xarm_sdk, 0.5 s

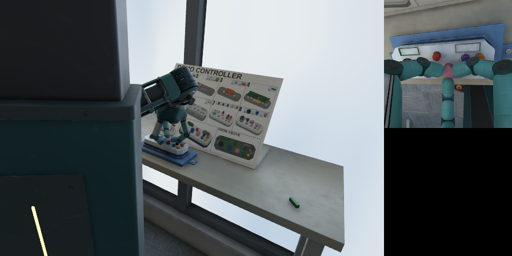R 260 -175 52, 20 5 -98, -96 -20 -21, 14, tips 0 -15 136, 14 8 136, -14 8 136. Base. Camera -400 -141 376, 91 -15 -38, -14 -99 6
arm.set_servo_cartesian([260.3, -175.3, 51.8, -168.2, 0.3, -78.0])
arm.set_gripper_position(83)
arm.move_thumb(0.0, -15.1, 136.1)
arm.move_index(13.5, 7.8, 136.2)
arm.move_middle(-13.6, 7.8, 136.2)
base.move(0.0, 0.0, 0.0)

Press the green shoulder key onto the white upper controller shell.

arm.set_servo_cartesian([226.0, -214.8, 74.8, -170.5, 2.3, -89.1])
arm.set_gripper_position(115)
arm.move_thumb(0.0, -18.9, 136.1)
arm.move_index(16.1, 9.6, 136.2)
arm.move_middle(-16.2, 8.6, 136.2)
base.move(0.0, 0.1, 0.0)
